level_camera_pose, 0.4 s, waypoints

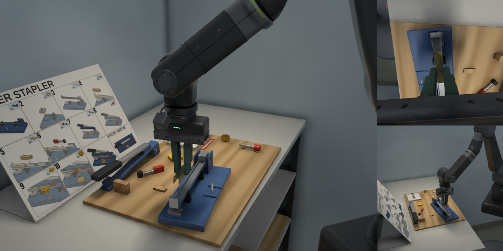R -19 393 716, 0 100 0, -95 0 33, 12. Base. Camera 1349, -1 38 93, 100 1 0
R495598429500600500405500533012 B500500500

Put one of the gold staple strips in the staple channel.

R495601425500600500406500533010 B501500500
